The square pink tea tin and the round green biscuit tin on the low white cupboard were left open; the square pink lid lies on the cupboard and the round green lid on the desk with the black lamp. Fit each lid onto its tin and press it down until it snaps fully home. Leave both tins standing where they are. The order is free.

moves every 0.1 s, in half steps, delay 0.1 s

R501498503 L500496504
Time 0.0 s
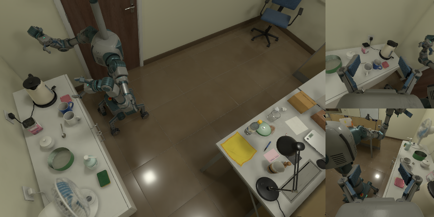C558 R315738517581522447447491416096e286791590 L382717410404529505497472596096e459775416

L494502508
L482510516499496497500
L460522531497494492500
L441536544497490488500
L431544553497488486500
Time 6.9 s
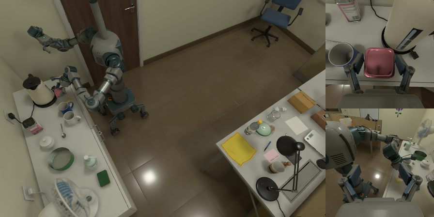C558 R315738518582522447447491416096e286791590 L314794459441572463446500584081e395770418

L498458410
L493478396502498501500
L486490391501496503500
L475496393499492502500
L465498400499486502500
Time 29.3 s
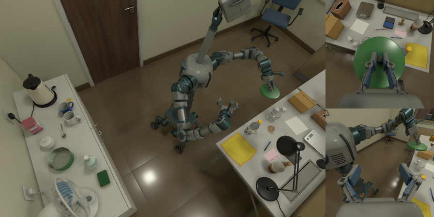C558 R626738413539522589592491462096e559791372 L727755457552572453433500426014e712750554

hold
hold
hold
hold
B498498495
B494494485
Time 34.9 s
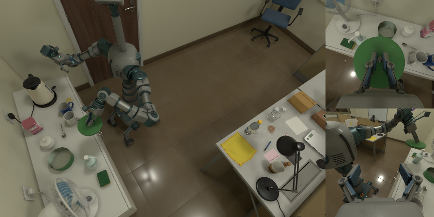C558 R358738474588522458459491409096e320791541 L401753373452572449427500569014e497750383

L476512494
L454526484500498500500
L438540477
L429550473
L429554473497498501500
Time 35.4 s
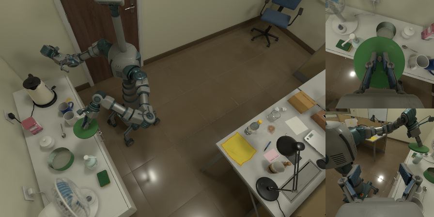C558 R359738474588522458459491409096e320791541 L392759369453572450427500568014e489752381

L432558475497496501500
L439564475
L442572477499498502500
L448576479499498502500
L459578484500498500500e468530503
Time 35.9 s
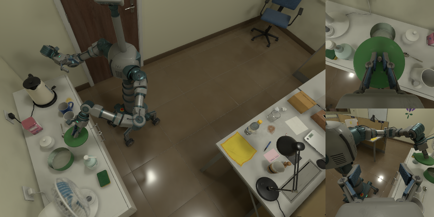C558 R358738474588522458459491409096e320791541 L374777361454572448425500566014e475760381

L468574488
L479554493
L489534495
L496514498499498502500
hold
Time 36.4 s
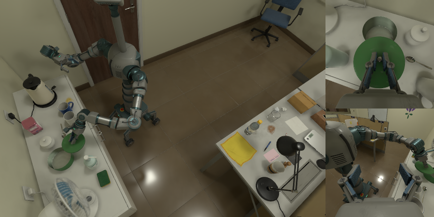C558 R358738474588522458459491409096e320791541 L365795358455572448425500566014e470767382

hold
hold
L492498492501500498500
L481498479
L464500458503500497500
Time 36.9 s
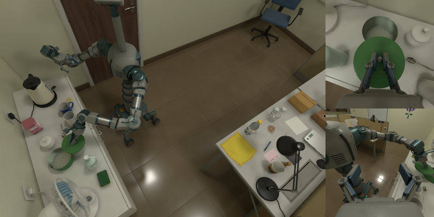C558 R359738474588522458459491409096e320791541 L364796357455572448424500565014e468768382

L448500438506500496500
L441502431506500496500
L439502430504502495500
L446504435503500497500
L456508446503500499500
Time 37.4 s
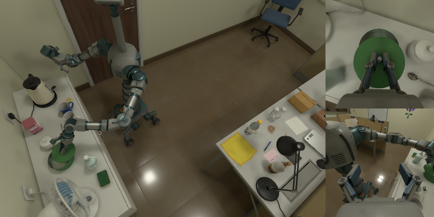C558 R358738474588522458459491409096e320791541 L350798340459577452425500566014e450765385

L476516470501500498500
L494518493
L507512505
L509502508
L509498508
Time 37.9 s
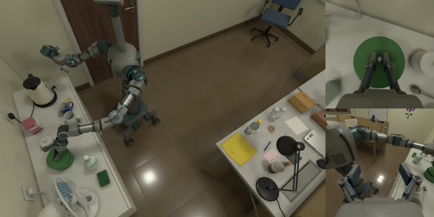C558 R358738474588522458459491409096e320791541 L344802333460579453424501565014e440765389

L507498509
L506500507497500503500
L507502505493500506500
L505504502492500508500
L504504502493500506500
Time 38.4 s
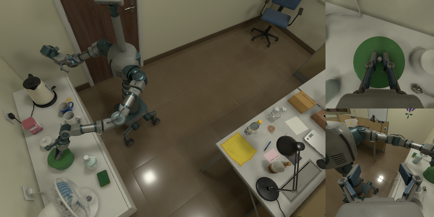C558 R358738474588522458459491409096e320791541 L345803335458576451424500565014e444767388

L502504501494500504500
L500504500496500505500
L500502500
hold
hold
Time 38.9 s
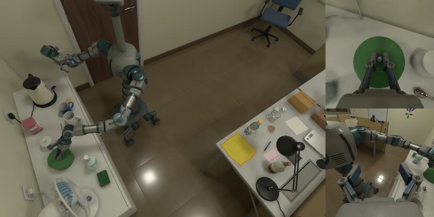C558 R358738474588522458459491409096e320791541 L345805334455572448424500565014e446769387

hold
hold
L502498501
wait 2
L502504501
L502510501
L502516501
L502520501
L502526501501500498500
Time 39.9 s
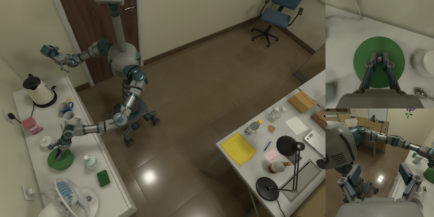C558 R359738474588522458459491409096e320791541 L345805334454572447424500565014e446770387

L502530501
L502532501
hold
hold
L502524501
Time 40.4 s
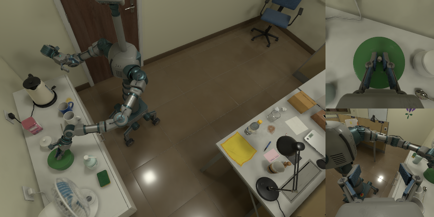C558 R359738475588522458459491409096e320791541 L345805335453570446424500565014e447770387

L502518501
L502508501
L502498501
L502492501
L501486503
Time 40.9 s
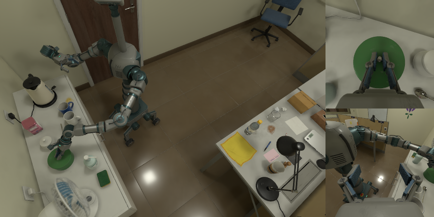C558 R358738474588522458459491409096e320791541 L345805334455572447424500565014e446770387

L503484503
hold
hold
hold
L501502503
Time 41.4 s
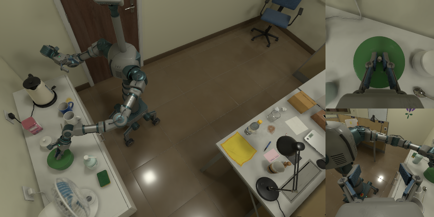C558 R358738474588522458459491409096e320791541 L345804334455572448424500565014e446769387

L501508503500500500512
hold
hold
hold
hold
L502486501
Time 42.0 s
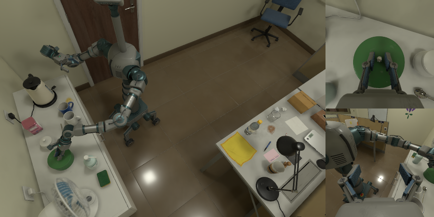C558 R358738474588522458459491409096e320791541 L345805334455572448424500565026e446769387

L504468502
L506442507
L511426514499500502508
L525424528e523468488
L539428545497500501515
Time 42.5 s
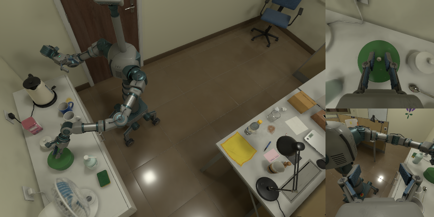C558 R358738474588522458459491409096e320791541 L346794336455572447424500565026e448765386

L546432555
L549436558499500502507
L548438556499500502500
L545442552499500502503
L533458540
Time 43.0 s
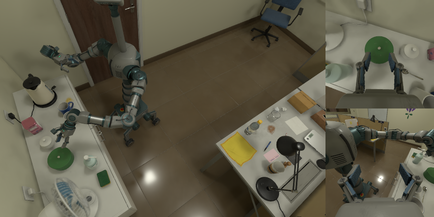C558 R358738474588522458459491409096e320791541 L358776349453570446424500566048e461759382

L520474524
L510486513
hold
hold
hold
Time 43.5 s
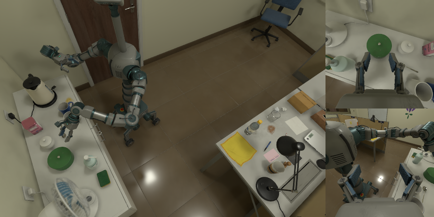C558 R358738474588522458459491409096e320791541 L363770355453570446424500565050e465757381

hold
hold
hold
hold
hold
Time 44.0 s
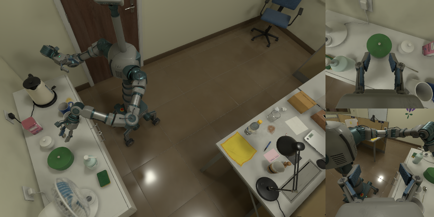C558 R358738474588522458459491409096e320791541 L363770355453570446424500565050e465757381

hold
hold
hold
hold
hold
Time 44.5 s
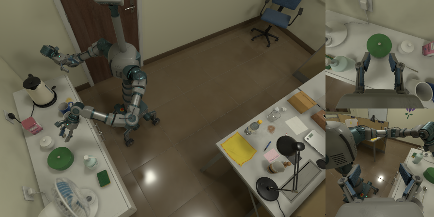C558 R358738474588522458459491409096e320791541 L363770355453570446424500565050e465757381

done
